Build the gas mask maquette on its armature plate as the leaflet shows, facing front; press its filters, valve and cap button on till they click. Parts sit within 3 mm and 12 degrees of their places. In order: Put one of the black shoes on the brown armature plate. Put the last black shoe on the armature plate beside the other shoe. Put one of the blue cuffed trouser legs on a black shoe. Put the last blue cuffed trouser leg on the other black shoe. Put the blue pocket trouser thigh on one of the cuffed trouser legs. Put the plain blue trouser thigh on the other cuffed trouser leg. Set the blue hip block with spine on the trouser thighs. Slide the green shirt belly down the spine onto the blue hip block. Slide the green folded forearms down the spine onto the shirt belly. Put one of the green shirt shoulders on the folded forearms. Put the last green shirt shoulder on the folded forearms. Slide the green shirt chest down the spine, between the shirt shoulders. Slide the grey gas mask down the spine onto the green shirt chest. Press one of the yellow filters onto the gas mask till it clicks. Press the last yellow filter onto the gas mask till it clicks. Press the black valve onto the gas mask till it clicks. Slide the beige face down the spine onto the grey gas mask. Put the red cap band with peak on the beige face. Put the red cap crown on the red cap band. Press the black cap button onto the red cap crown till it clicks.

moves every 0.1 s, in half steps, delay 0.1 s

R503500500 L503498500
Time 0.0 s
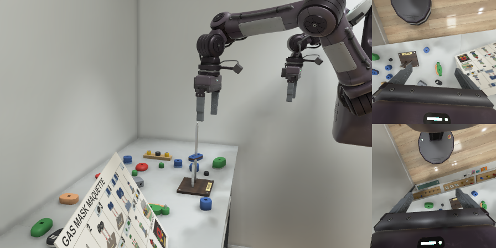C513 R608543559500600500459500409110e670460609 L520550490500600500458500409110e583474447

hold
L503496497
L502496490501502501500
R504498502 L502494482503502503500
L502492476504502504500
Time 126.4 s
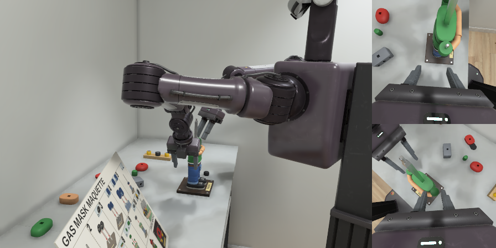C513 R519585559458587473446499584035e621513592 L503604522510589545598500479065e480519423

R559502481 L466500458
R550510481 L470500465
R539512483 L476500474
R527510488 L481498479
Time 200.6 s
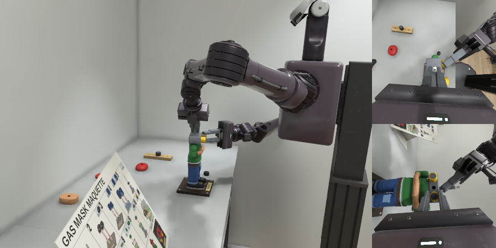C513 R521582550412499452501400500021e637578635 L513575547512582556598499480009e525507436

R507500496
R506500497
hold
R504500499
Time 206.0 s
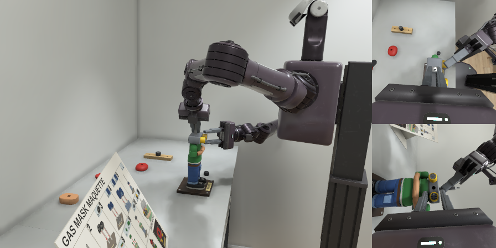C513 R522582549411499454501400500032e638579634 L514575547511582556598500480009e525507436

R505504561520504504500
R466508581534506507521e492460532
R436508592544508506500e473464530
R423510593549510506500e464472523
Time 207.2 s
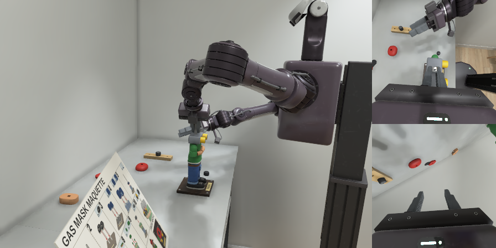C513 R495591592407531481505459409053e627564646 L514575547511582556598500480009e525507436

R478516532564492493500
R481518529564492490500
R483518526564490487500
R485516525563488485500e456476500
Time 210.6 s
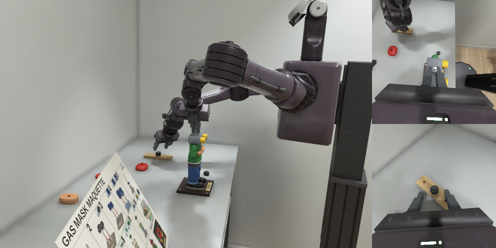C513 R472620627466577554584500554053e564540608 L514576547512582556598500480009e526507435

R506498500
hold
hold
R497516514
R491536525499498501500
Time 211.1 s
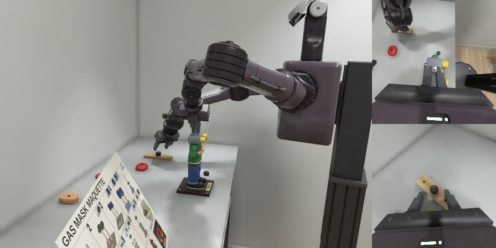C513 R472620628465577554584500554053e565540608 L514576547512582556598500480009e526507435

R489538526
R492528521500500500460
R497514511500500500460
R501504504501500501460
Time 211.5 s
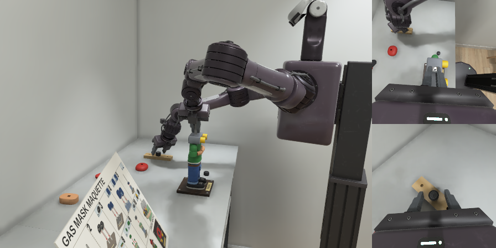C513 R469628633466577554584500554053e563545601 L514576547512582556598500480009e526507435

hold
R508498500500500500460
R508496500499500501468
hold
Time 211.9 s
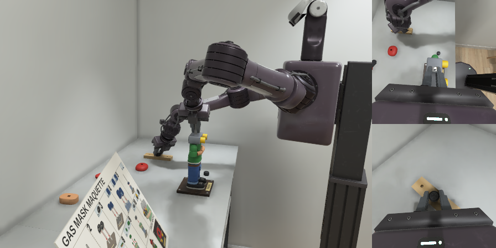C513 R468629633465577554584500554025e563547599 L514576547512582556598500480009e526507435

hold
hold
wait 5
R508496500
hold
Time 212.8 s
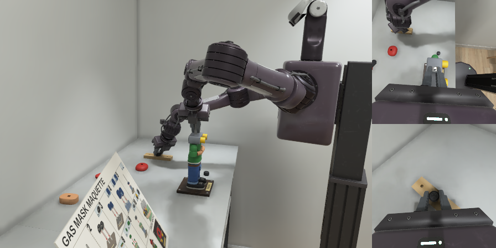C513 R468629633465577554584501554025e563546600 L514576547512582556598500480009e526507435

hold
R506498500500500500500
R506498500
R507482499
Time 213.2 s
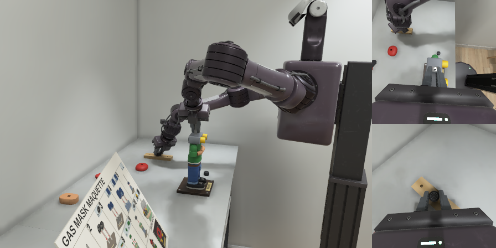C513 R469629633465577554584500554025e563546600 L514576547512582556598500480009e526507435

R507456499
R512442495494506508500
R520446484486514521500
R525452477481518529500
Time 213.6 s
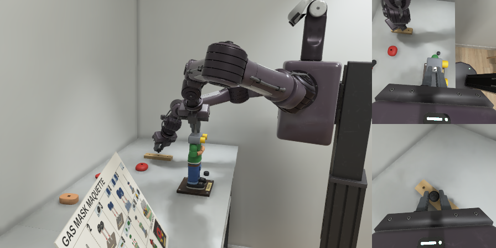C513 R469621632464577553585503553025e565541608 L514576547512582556598500480009e526507435

R531458469473524536500e538484571
R536460459466530543500e547494571
R537464455462532544500e551506567
R538466456457532542500
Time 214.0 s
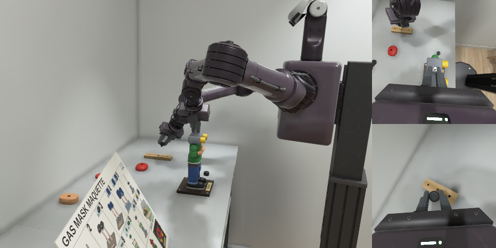C513 R475612625452575546587535533025e574536626 L514576547512582556598500480009e526507435

R538468456455530542500
R537468455453530541500
R539468453450530538500
R539466453449528536500
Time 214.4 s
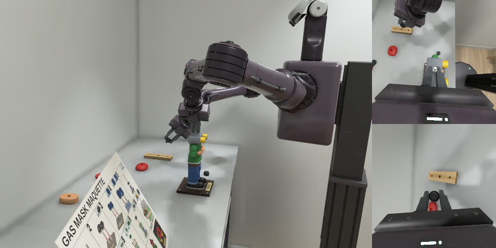C513 R483605615438571534574567496025e587541638 L514576547512582556598500480009e526507435

R537466455448526535500e555520530
R537466455446526533500
R540468455444524530500
R540470455442522526500
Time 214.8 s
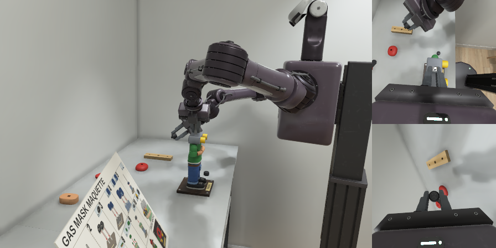C513 R491597605426564522550573454025e600546645 L514575547511582556598500480009e526507435

R537472455441522525500
R537474455441520525500e553518513
R540478455440518523500e553514511
R541482453437516520500e552518506
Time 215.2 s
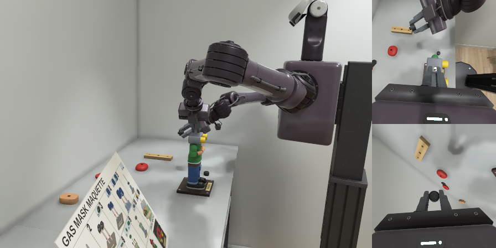C513 R499591595417555508526551418025e612551648 L514575547511582556598500480009e525507435

R540484452437514517500e549520503
R540486455436514516500e547520500
R540488455433512513500
R540488455434510512500
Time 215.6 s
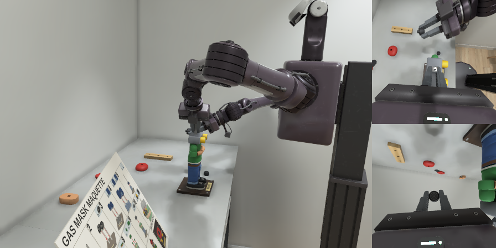C513 R508588585410544494511509401025e623555649 L514575547511582556598500480009e525507436

R541488453433508510500
R541492453433506507500
R541492453433502505500
R541492453432500503500e526512492
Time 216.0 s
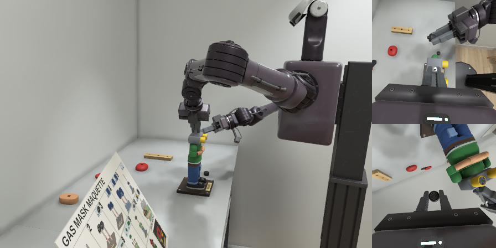C513 R517586575407532481505459409025e632560648 L514575547511582556598500480009e525507436

R541492453432500500500
R541492453434498499500
R541492456435496498500
R540492458438494495500
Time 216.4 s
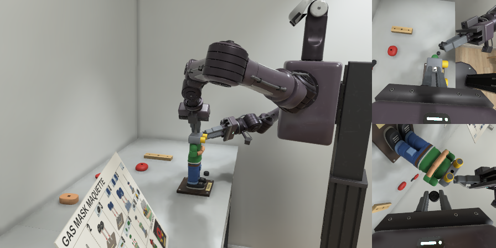C513 R525584564407518468505419441025e638564646 L514575547511582556598500480009e525507436

R537492460444492495500
R532494464452490495500
R527496470459492494500
R518496472465492494500
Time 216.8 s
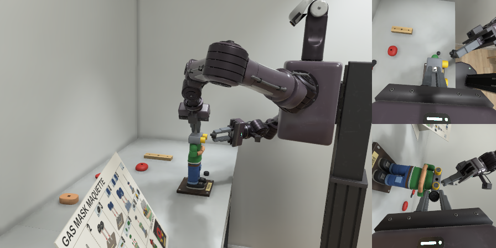C513 R533583556410505458503402481025e643567643 L514575547511582556598500480009e525507436

R504496475477494496500
R491498478489496497500e476516492
R489498488e479510495
R496498496499500501500e490504498
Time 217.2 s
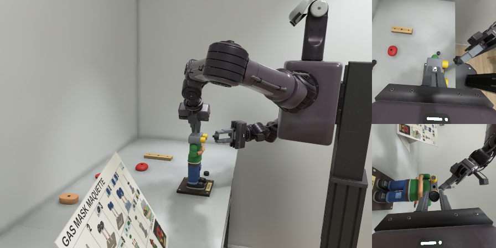C513 R534582550412500453500400500025e641570641 L514575547511582556598500480009e525507436

hold
hold
hold
hold
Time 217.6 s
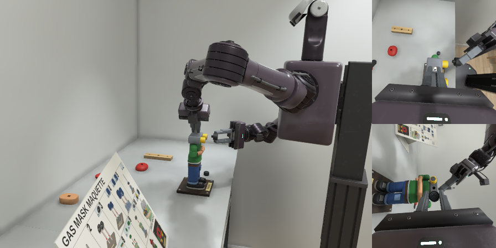C513 R533582550412499453500400501025e640571641 L514575547511582556598500480009e525507436

R501500501
R499502501
hold
hold
R500498497
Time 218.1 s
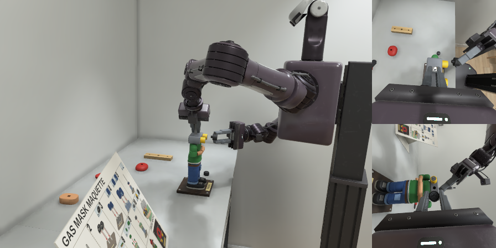C513 R532582550412499453500400501025e640571641 L514575547511582556598500480009e525507436

R491498476501500499500
R479498457
R469498461
R464498476
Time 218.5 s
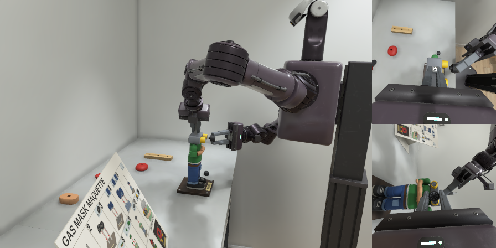C513 R529582544412500453500400500025e636575638 L514575547511582556598500480009e525507436

R469498490
R477498502
hold
R498498504
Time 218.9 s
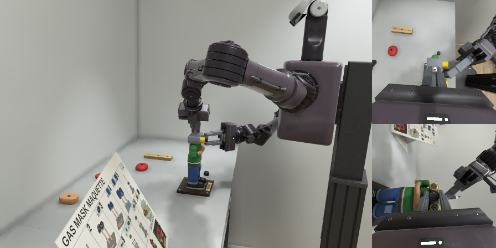C513 R522582542412500453500400500025e630579635 L513576547512582556598500480009e525507436

hold
R501498501500502500500
hold
hold
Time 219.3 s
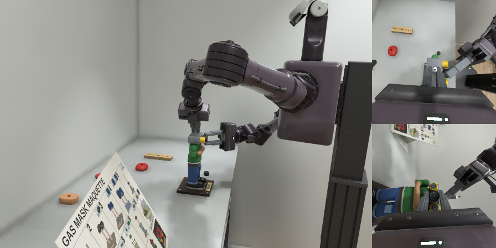C513 R522582542412501453499400500025e630578635 L513575547511582556598500480009e525507436

R491498503
R483498505
R477500508
R477500508
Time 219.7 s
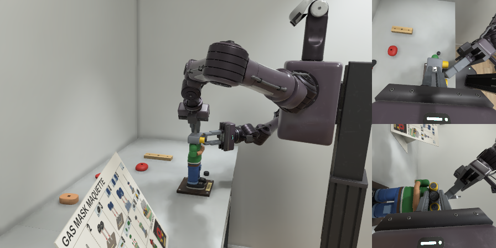C513 R521582542412501453499400500025e629579635 L513575547512582556598500480009e525507436

R484500506
R481500506
hold
R484500506
R491500505e490496501
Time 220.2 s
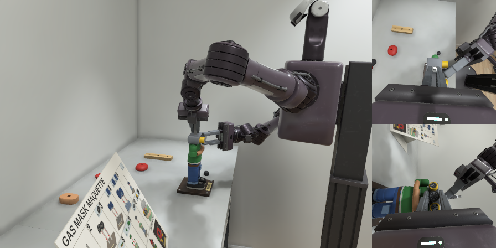C513 R520582542412500452499400500025e628579635 L513575547512582556598499480009e525507436

R500500503
R504500502
R507500502
R506498500
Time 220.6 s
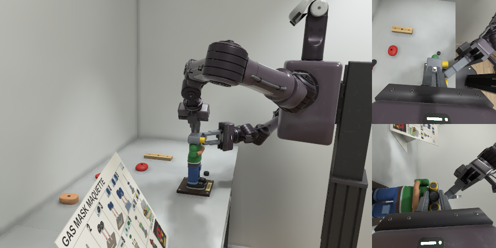C513 R521582542412500453500400500025e628578635 L513576547511582556598500480009e525506436

hold
hold
R506498500
R506500500500500500511 L503498500500500500521
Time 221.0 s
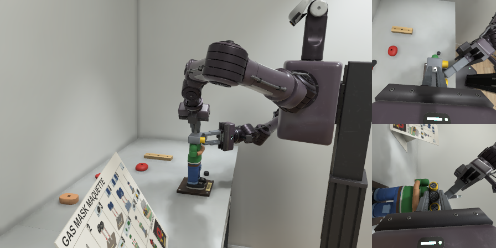C513 R521582542411501454499400500025e628578635 L513576547511582556598500480009e525507436

hold
R503498500
hold
hold
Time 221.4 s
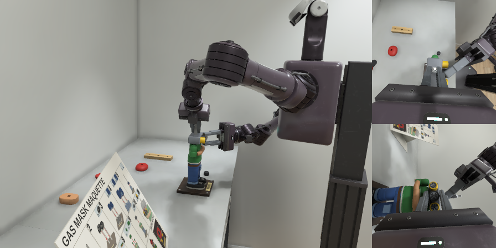C513 R521582542411501454499400500035e629578635 L514575547511582556598501480019e525507435

hold
hold
hold
R523498516
R543498534
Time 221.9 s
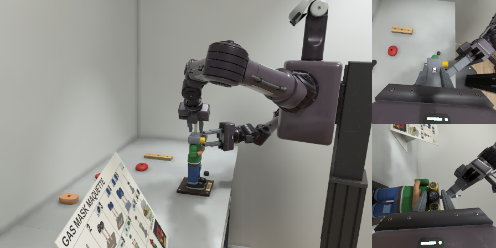C513 R522582543411501454499400500036e629578635 L514575547511582556598500480030e525507436

R540496564
R523496590
R512494604
R503494606
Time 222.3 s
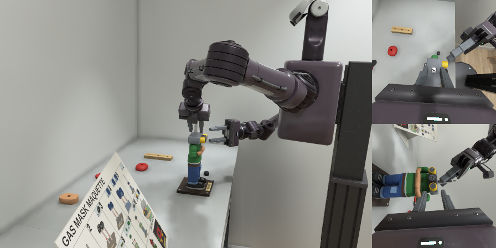C513 R528582559411501454499400500036e640568643 L514575547511582556598500480030e525507436

R501494598e534432528
R501494586e526442519
R502494572
R501496559
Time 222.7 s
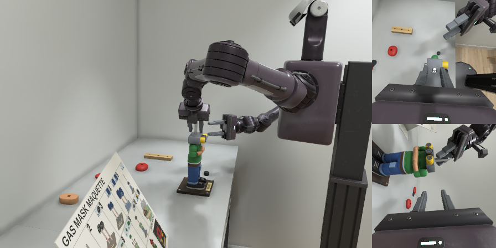C513 R528580579411501454499400500036e649553649 L514575547511582556598500480030e525507436

R500498547
R500498533 L502496496
R499498517 L499478484
L497460473499496501500
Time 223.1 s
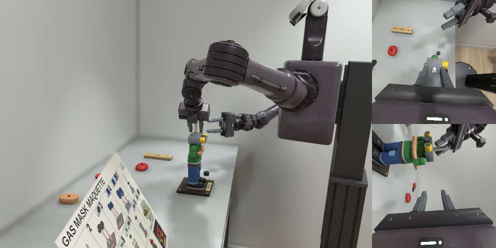C513 R528580589411501454499400500036e652547650 L514575547511582556598500480030e526507435

R503496497 L493458469494478500500
L491466473489460500500
L487484483487446501500
L476502489489438502500
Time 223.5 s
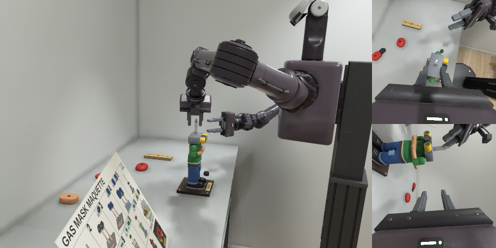C513 R528580589411501454499400500036e652547650 L511567541500585553600500501030e529506431

L450522484490438504500e489478524
L422536474494440505538
L404546467497446506500
L394552462500452506500
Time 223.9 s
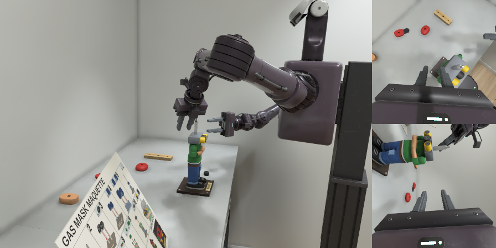C513 R528580589411501454499400500036e652547650 L498573537475587542589504545030e528503434

L391552462501458507500e481530509
L394552462504462507500
L395552463504466507500
L394552465504468507500
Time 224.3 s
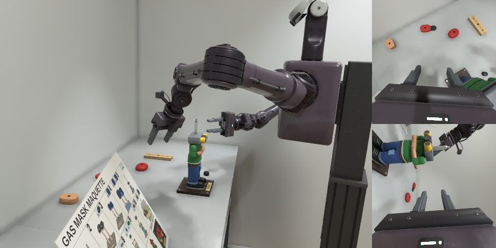C513 R528580589411501454499400500036e652547650 L474584529460586533570506571068e524509436

L394552465504470507500e479530519
L392552463505470509500
L394552462505470509500
L395552463507472510500
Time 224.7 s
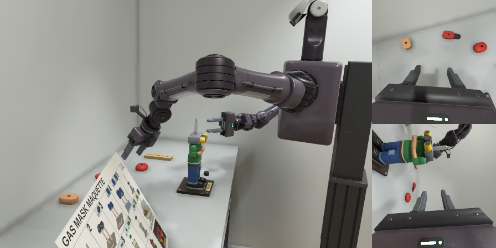C513 R528580589411501454499400500036e653547650 L451596521449583525552506585068e520514440

L395550466507472510500
L397550465507474510500
L401548467508476512500
L408546468510476510500
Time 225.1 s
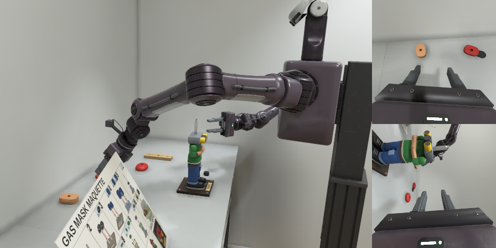C513 R528580589411501454499400500036e653547650 L427608514439578517532505594068e515520448

L419540471508480509500
L432536476505482509500
L447536481504486507500
L462536486503492506500
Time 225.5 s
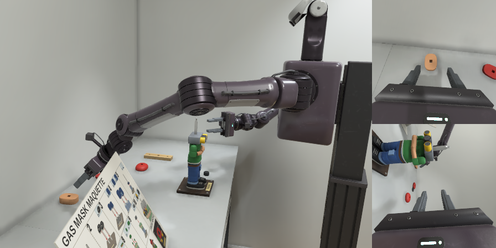C513 R528580589411501454499400500036e653547650 L410617508433573511517501599068e511528458

L479532492503496503500
L494528497
L501516499
hold
